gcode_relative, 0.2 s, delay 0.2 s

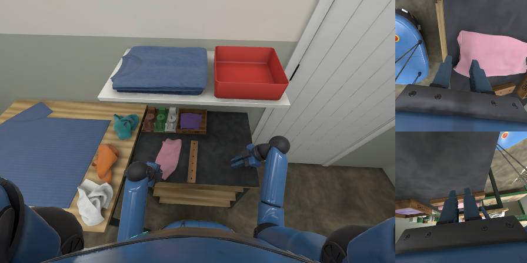R 430 -157 90, 0 60 -80, -100 0 0, 15. L 367 211 45, 30 -5 -95, 94 -17 30, 36. Head 3 54. Camera 103 4 794, 58 3 -81, 5 -100 0

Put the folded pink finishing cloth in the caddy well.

T2 G91 G1 X2.6 Y0.0 Z-9.0 A0.1 B0.2 C-0.1 S33.2
